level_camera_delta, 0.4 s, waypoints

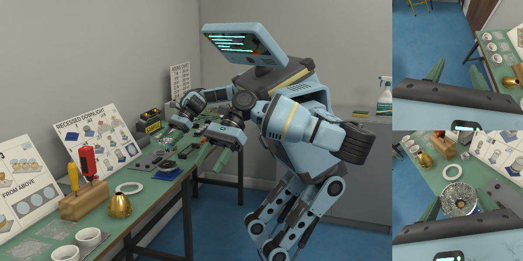R -143 490 1471, -61 64 -47, -61 0 79, 82. L 17 371 890, -54 65 -53, -70 0 72, 60. Base. Camera 647, -1 29 96, 100 3 0

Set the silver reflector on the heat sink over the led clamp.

R499528498500500500499 L499500500501501500500 B500500500
